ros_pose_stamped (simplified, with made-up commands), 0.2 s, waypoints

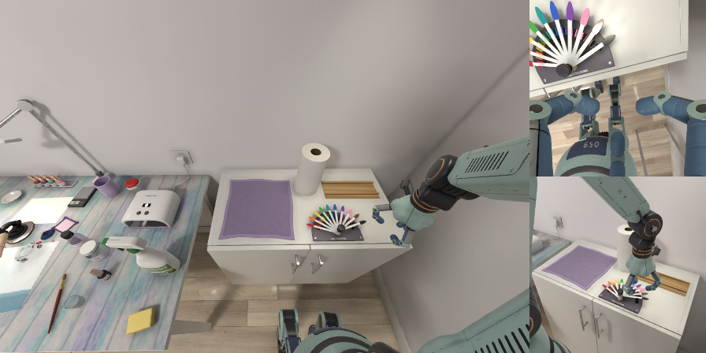R 308 -161 172, 1 0 -100, -64 -76 0, 46, tips 0 -31 132, 27 15 132, -27 15 132. Base. Camera 51 215 697, 65 4 -76, 6 -100 0
pose: {position: {x: 0.3082, y: -0.1613, z: 0.1724}, orientation: {x: 0.939, y: -0.343, z: 0.003, w: 0.001}}
gripper: {position: 0.0461}
thumb: {thumb_x: 0.0000, thumb_y: -0.0311, thumb_z: 0.1324}
index: {index_x: 0.0269, index_y: 0.0154, index_z: 0.1325}
middle: {middle_x: -0.0270, middle_y: 0.0153, middle_z: 0.1323}
base: {forward: 0.0000, left: 0.0000, turn_left: 0.000}

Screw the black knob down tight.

finished: true
